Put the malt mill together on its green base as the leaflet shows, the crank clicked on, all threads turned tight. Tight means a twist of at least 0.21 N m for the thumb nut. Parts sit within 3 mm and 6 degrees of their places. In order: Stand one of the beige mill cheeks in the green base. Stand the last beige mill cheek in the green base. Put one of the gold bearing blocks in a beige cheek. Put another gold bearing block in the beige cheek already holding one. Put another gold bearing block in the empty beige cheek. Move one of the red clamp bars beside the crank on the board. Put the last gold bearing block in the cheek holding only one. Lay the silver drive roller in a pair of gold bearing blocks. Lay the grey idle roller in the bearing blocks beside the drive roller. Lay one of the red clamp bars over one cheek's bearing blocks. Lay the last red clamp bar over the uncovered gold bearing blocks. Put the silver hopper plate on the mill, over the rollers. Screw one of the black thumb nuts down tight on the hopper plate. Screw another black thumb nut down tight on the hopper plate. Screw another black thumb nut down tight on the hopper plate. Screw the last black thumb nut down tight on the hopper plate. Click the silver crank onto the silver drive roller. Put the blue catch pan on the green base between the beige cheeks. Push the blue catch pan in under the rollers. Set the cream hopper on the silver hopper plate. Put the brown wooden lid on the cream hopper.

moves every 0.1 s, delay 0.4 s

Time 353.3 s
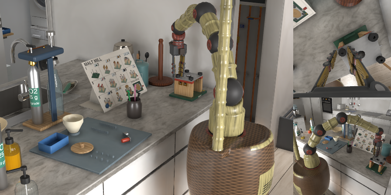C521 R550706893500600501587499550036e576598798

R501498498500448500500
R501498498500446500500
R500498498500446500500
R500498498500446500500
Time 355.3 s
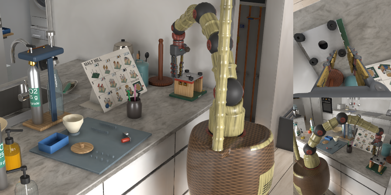C521 R550706893501600500429500430036e576599798

hold
hold
R500498498500523501490
R500498498500544501500
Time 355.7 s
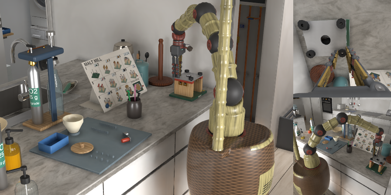C521 R551706893501600500444500417027e575599798

R500498498500553500500
R499498498500553500500
R499498498500553500500
R500498498501553500500
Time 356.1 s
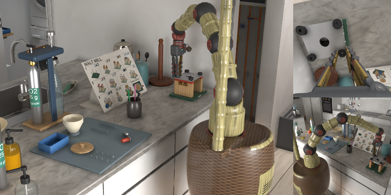C521 R551706893501600500427500431026e576599798

R500498498501553500500
R500498498500553500500
R500498498500553500500
R500498498500553500500
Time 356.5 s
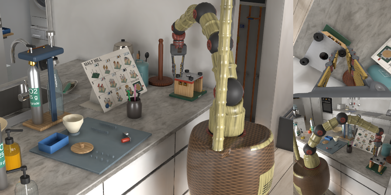C521 R551706893500600500400500503026e576599798

R500498498500553500500
R501498498500551500500
R501498498500541500500
R501498498500531500500
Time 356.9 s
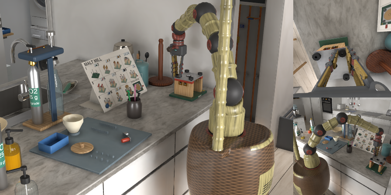C521 R550706893500600500431500572026e576599798

R501498498500526500500
R500498498500524499500
R500498498500516499500
hold
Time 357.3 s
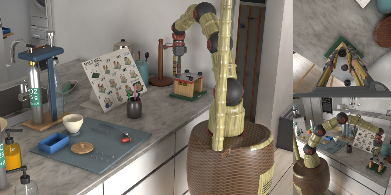C521 R550706893500600500490500599026e576599798

hold
R501498498500501500512
hold
hold
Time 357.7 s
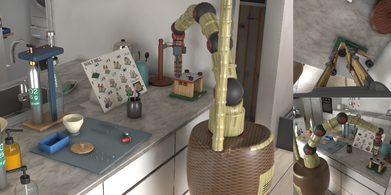C521 R550706893501600500516500599026e575599798

hold
hold
hold
R500496499
R500487498
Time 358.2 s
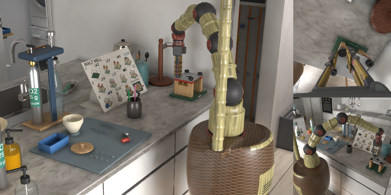C521 R550706893501600500516500599031e576599798

R499475497501500500482
R496462489501498501500
R491457478500495500500
R482466461500489500500
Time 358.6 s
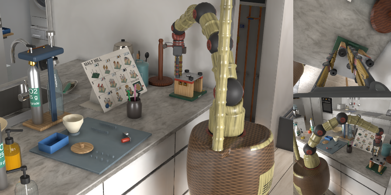C521 R550706893501600500517500599038e575599798

R475482448499484500500
R472492441499480500500
R471495440499477500500
R472496440499475500500
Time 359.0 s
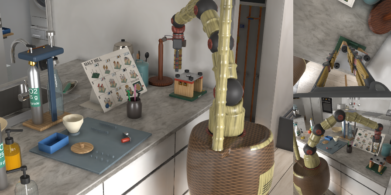C521 R549693889500600501514499599036e576591791

R472497439499473500500
R472497440499471500500
R472497439499470500500
R472496441499469500500
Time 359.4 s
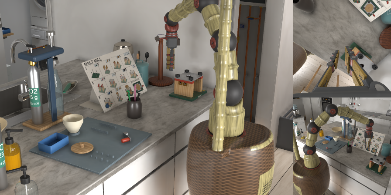C521 R537688866500600501486499599020e574581774

R473497442499469500500
R473497443499469501500
R473498443499469501500
R474504444499469500500
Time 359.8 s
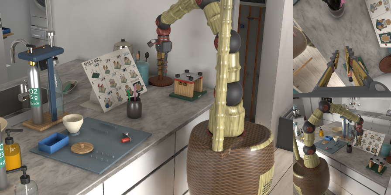C521 R525687841500600501447499585020e574574758

R474511444499469500500
R474519445498470500500
R474525446498471500500
R475529447499472501500
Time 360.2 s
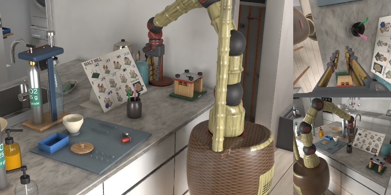C521 R514686816500600502415499553020e575570744

R476530447499474501500
R476529447499475501500
R476530448499477501500
R476530450499479501500
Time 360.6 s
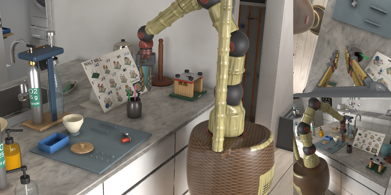C521 R504692795500600501401500517020e573570738

R478528452499481501500
R480525457499484501500
R483522462499488501500
R487519470499491501500
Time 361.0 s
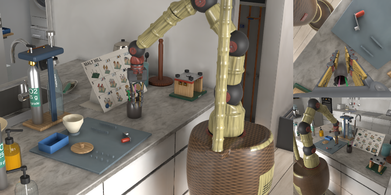C521 R493705773500600501402500479020e566572734

R490517477499494501500
R494514486499496501500
R497511493
R500505497
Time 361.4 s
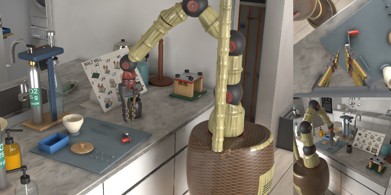C521 R483718751500600501412501453020e556576731

R501501499499500500500
hold
hold
hold
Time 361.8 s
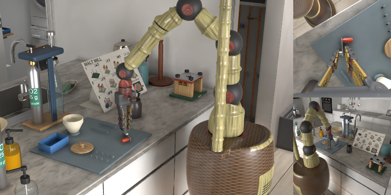C521 R479724744500600501415500447020e551579729

hold
R502498501
R503498502
hold
hold
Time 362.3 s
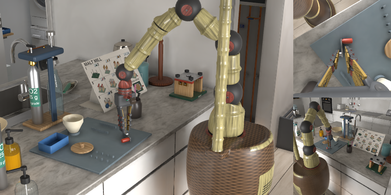C521 R479725744500600500415500447020e550580730

R501499500
hold
R501502500
R501508500500499500500
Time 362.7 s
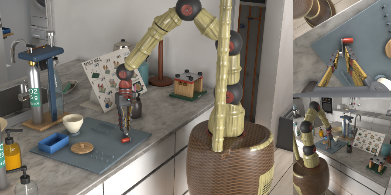C521 R479725744500600500415500447020e550580730

R501513499
R501515499
R502514500
R502511500
R501505500
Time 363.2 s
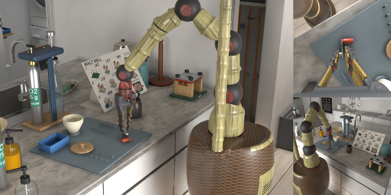C521 R479726744500600500415500447020e549581730

R501501500
hold
R502498500500500501480
hold
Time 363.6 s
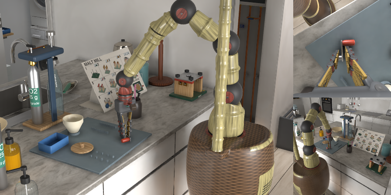C521 R479734744500600500415500447020e545584731

hold
hold
hold
hold
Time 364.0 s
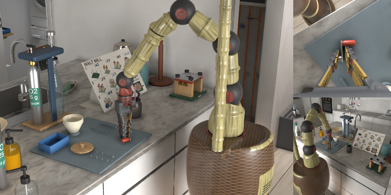C521 R479734744500600500415500447020e545584731

hold
hold
hold
hold
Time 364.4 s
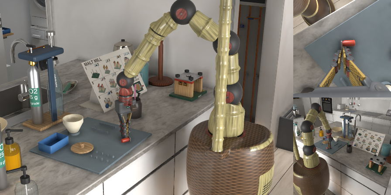C521 R479734744499600500415499447005e545584731

hold
R501492501
R501486501
R501481500
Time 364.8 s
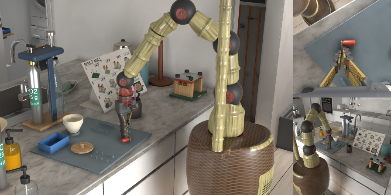C521 R479734744499600500415499447004e545584731

R502482500
R502485500
R501489500
R501493500
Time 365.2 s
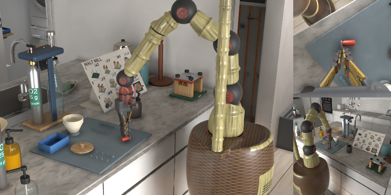C521 R479733744499600500415499447004e547583730

hold
hold
R507496509500502500500
R513494520500505500500
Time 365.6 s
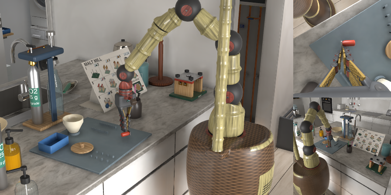C521 R479726744499600500415499447004e550580730

R521491533500509500500
R527489543500512500500
R531486551500516500500
R534486554501519499500
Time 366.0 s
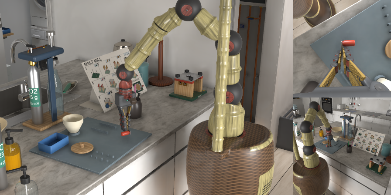C521 R479725744499600500415500447004e551580730

R534486556501521499500
R534487555501523499500
R534486556501525499500
R534486556501526499500
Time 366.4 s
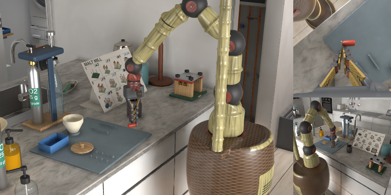C521 R488722760499600499408499460004e559577736

R534486556501527499500
R534486556501528499500
R535486556501529499500
R535486556501530499500
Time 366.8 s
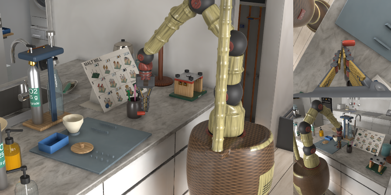C521 R504716786499600499400499496004e566575742

R534486556501530499500
R534486556501530499500
R534487556501531499500
R534486557501531499500
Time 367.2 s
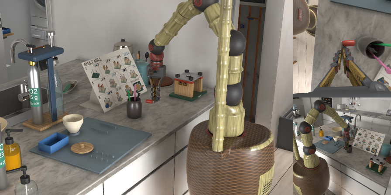C521 R518711810499600499407499536004e571574750

R534486556501531499500
R533486556501531499500
R533487555501530499500
R533486555501529499500
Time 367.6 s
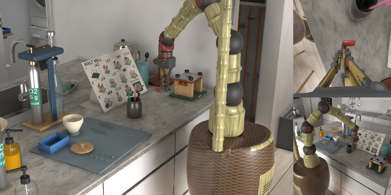C521 R532705834499600500431500573004e574576760

R534487555501529499500
R533487555501528499500
R533488555501527499500
R533488555502525499500
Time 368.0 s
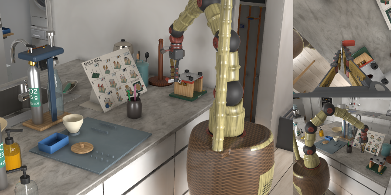C521 R546700859499600500470500595004e578580772

R533488555502524500500
R533488555501522500500
R533489555501520500500
R532493553501518499500
